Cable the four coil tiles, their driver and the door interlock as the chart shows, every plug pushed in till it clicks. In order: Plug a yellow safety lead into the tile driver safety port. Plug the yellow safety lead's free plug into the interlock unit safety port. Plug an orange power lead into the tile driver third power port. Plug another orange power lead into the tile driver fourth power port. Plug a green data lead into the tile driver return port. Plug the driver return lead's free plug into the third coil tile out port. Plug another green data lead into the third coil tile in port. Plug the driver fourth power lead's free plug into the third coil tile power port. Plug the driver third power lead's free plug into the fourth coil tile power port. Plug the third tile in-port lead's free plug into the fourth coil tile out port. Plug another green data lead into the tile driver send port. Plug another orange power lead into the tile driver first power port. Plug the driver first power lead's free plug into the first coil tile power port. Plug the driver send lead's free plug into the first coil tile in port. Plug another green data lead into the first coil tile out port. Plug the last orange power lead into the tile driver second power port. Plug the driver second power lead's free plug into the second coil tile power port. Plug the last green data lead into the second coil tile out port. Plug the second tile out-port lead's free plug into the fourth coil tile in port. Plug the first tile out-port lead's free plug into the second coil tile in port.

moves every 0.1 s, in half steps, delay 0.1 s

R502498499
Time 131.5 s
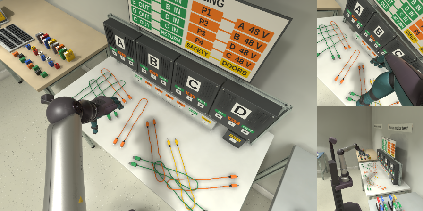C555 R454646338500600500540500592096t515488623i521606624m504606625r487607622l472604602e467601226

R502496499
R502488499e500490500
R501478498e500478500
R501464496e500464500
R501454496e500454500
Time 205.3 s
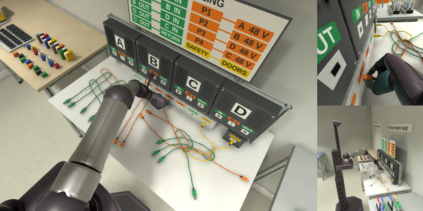C555 R517726416547576545569500428001t512537623i515561626m507545562r490543556l478542551e468629347

R501498496t500497500i500503500
R496492493t500495500i499504499
R488482484t502490501i499507499m500499505r500498503l500498503
R473468470t503491501i500505499m500499504r500497504l500499503
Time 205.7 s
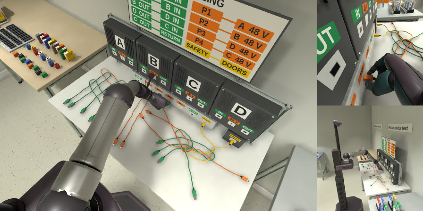C555 R517726416547575546570500428007t512533623i515565626m507545562r490543556l478542551e468627347

R458460455t503494501i500502500m500499508r500498507l501498506
R450458447m500500505l501499503e480422497
R447462442500498500500t501500500m500501504r500500504
R451468443500492500500m500500502r500500502l500500502
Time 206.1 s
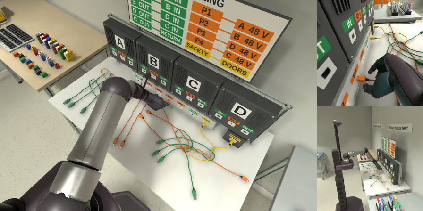C555 R511720409547575546570500429016t515526624i515568626m507544570r490540563l479540556e466615347

R456476449500486500500m499500502r500500502
R463484453498476501500r500500502
R468490456498468501500m500500502l500500502
R474496460498462501500
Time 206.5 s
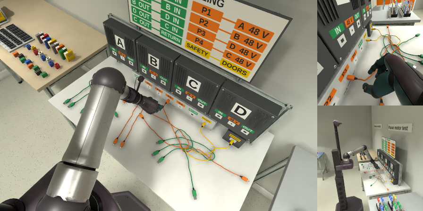C555 R504717402543575550576500435015t515526624i515568626m506544572r490540566l478540558e463605345

R477500465498458501500
R480502468498458501500m500500501l501499501
R483502471498458501500
R485504473498460501500
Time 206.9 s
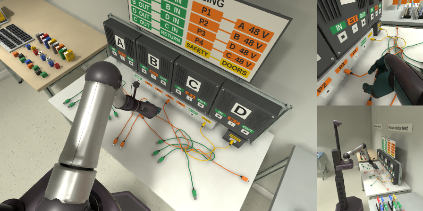C555 R500717397530576557589500454015t515526624i515568626m507544574r490540566l479539560e461599343

R487502474498460501500
R485504473498458501500
R487502474498458501500
R488504476498458501500
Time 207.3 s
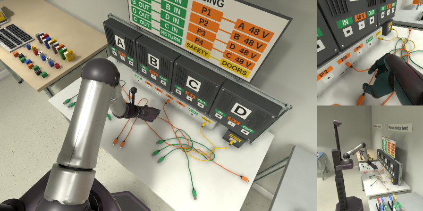C555 R497718393516577561597499475015t515526624i515568626m507544574r490540566l479539560e461595342

R489504478498458501500
R490504483498458501500
R492504485498460501500
R495504488498462499500
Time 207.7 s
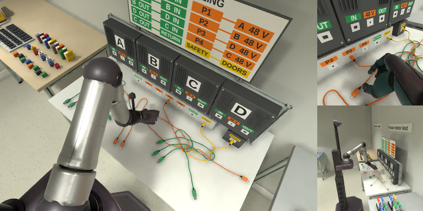C555 R495719390502578562600500497015t515526624i515568626m507544574r490540566l479539560e465594340

R498502491498462499500
R500502494498462499500
R503502497498462499500
R506504502498460499500
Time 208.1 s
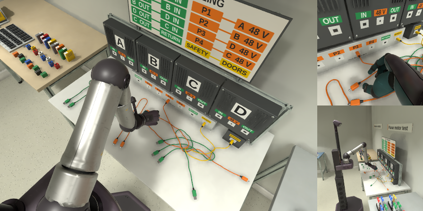C555 R494719390489579560598499518015t515526624i515568626m507544574r490540566l479539560e471594338

R507504504500460500500e550504483
R511504507500458500500
R510502509498458499500
R513502512498458499500
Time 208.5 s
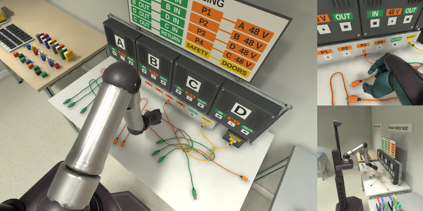C555 R494720391477580556592499539015t515526624i515568626m507544574r490540566l479539560e479595336

R513502512498458499500
R515504512498458499500
R515502514498458499500
R515502514498456499500
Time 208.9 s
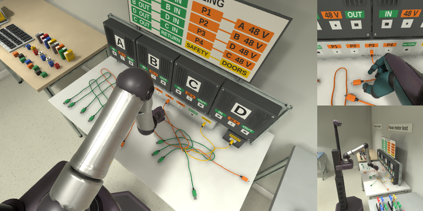C555 R496721393465581548581500559015t515526624i515568626m507544574r490540566l479539560e489596331

R514504516499456498500
R514506518499454498500
R511510520499454498500
R508514517498460499500
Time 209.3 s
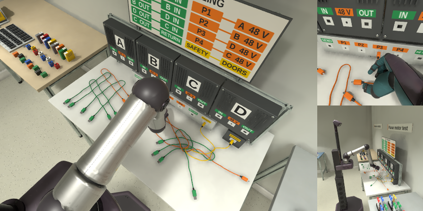C555 R497722396455581537564500577015t515526624i515568626m507544574r490540566l479539560e500600325

R504518516498468499500
R497522512
R491520510501488498500
R490516506
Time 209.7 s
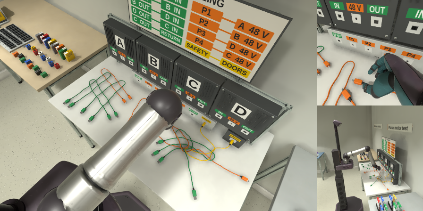C555 R498725398450582528550501586015t515526624i515568626m507544574r490540566l479539560e505605322

hold
hold
hold
hold
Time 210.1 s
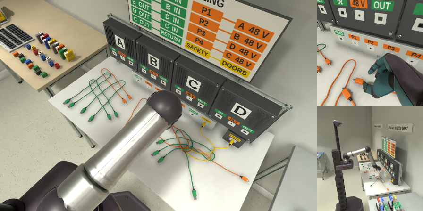C555 R497727399450582528549500587015t515526624i515568626m507544574r490540566l479539560e505606323

R486518505
R476536512499500502500
R467550516
R468550518
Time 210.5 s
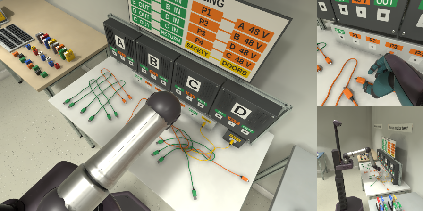C555 R494731400450582528549501587015t515526624i515568626m507544574r490540566l479539560e504610325

R476536510
hold
R494506500
hold
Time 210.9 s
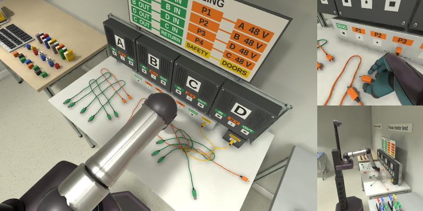C555 R491736402450582528549501587015t515526624i515568626m507544574r490540566l479539560e502614327

hold
Rt500504500i500494500
hold
Rt500504500i501493500
Rt500504500i501493499
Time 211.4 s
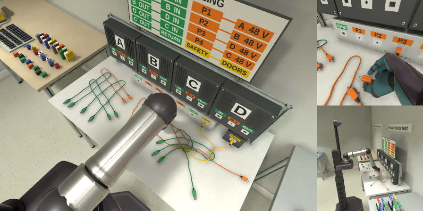C555 R491736402450582528549500587010t515529624i515564626m507544574r490540566l479539560e502614327

Rt500504500i501493499
Ri500494500
Rt499502499i500497499
Rt500510497i501490496m500500498r500500498l500501498
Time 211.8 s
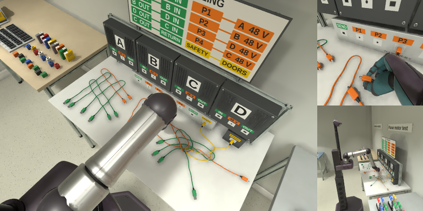C555 R491736402450582528549501587005t516531625i516558626m506544574r490540566l479539560e502614327

Rt501518494i503484493m500500497r500500497l500500497
Rt501520493i503483492l501500497
Rt501520493i503482493m500500497r500500497l501500497
Rm500500497r500500497
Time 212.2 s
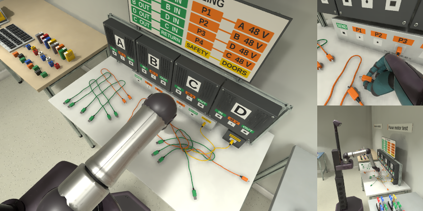C555 R491736402449582528549501587003t516533624i516557625m507544571r490540563l479539557e502614327

Rm500500497l500500498
Rm500500497r500500497l500500498
hold
Rm500500497r500501497l500501498
hold
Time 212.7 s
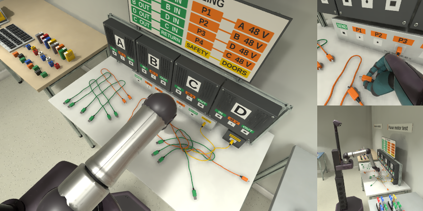C555 R491736402450582528549501587003t516533624i516557625m507544566r490540558l479540553e502614327

R501496496m500500497l500501498
R501478496m500500497r499501498
R501456496500502500500e493460496
R505436495502508501500t500513496i502488495m500501498l500501499e487442494
R510430492502516501500t500508498i501492497r500501499
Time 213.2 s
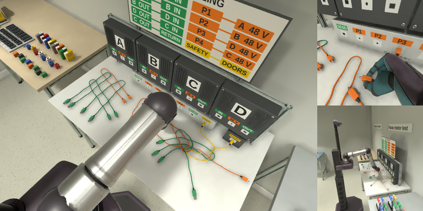C555 R491732402450582528549501587003t515533624i516557625m507544563r490541557l478541551e501610327

R516442488500528500500r500502499
R521458485500538500500t501508498
R526474482500544500500
R528484481500548500500t501510497
